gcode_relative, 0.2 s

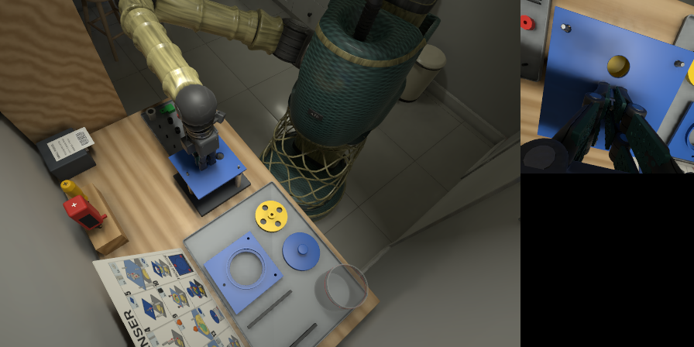R 632 -132 152, -1 1 -100, 27 96 0, 7. Camera 916 192 879, -42 -22 -88, -60 80 9

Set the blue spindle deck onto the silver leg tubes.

G91 G1 X-0.1 Y0.2 Z-4.1 A0.0 B0.0 C0.0 S0.0
